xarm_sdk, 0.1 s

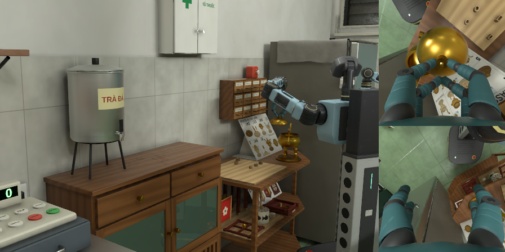R 218 -300 371, 0 0 -100, 0 100 0, 112, tips 19 -66 131, 19 66 131, -19 66 131, -19 -66 131. L 518 121 310, -1 0 -100, 40 92 -1, 15, tips 18 15 130, 19 -16 131, -19 -5 127, -19 5 127. Base. Camera -1698 1624 676, 92 -36 -17, -37 -93 0
right.set_servo_cartesian([218.4, -300.1, 370.9, -179.9, -0.1, -180.0])
right.set_gripper_position(850)
right.move_thumb(18.6, -65.9, 131.1)
right.move_index(18.6, 65.8, 131.2)
right.move_middle(-18.6, 65.8, 131.2)
right.move_ring(-18.6, -65.8, 131.2)
left.set_servo_cartesian([518.4, 121.2, 309.6, -179.6, -0.6, 156.5])
left.set_gripper_position(115)
left.move_thumb(18.4, 15.3, 130.0)
left.move_index(18.6, -16.1, 130.9)
left.move_middle(-18.6, -5.0, 126.8)
left.move_ring(-18.6, 5.5, 126.6)
base.move(0.0, 0.0, 0.0)

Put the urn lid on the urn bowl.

right.set_servo_cartesian([218.4, -300.5, 370.8, -180.1, -0.1, -180.0])
right.move_thumb(18.6, -65.8, 131.2)
right.move_index(18.6, 65.7, 131.2)
right.move_middle(-18.6, 65.7, 131.2)
right.move_ring(-18.6, -65.7, 131.2)
left.set_servo_cartesian([542.2, 56.7, 301.0, -180.1, -0.2, 163.5])
left.set_gripper_position(4)
left.move_thumb(18.4, -4.3, 121.1)
left.move_index(18.6, 14.9, 114.5)
left.move_middle(-18.6, 12.8, 116.3)
left.move_ring(-18.6, -12.4, 116.3)
